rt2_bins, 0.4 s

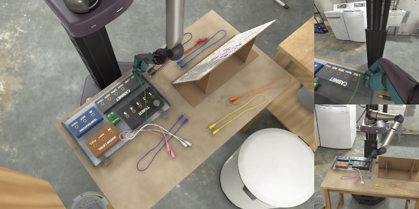R 282 32 55, 7 -61 -79, -100 -2 -7, 0, tips 13 37 125, 17 56 127, 7 45 63, -11 43 56, -22 42 51. Base. Camera 845 -233 1149, -33 21 -92, 63 77 -5

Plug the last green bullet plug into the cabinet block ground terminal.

0 128 128 128 128 128 128 255 128 129 128 128 127 128 128 128 128 128 128 128 128 128 128 128 128 128
